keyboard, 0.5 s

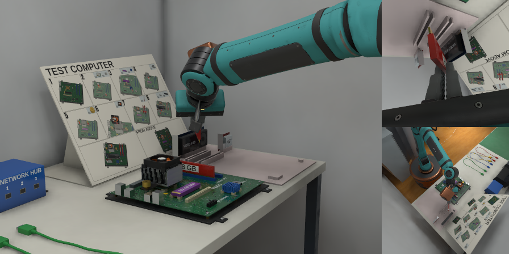R 13 277 1292, -7 67 74, -100 0 -10, 5. Camera 388, 0 22 98, 100 1 0

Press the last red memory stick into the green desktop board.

> a2 f14 s33 q20 x5
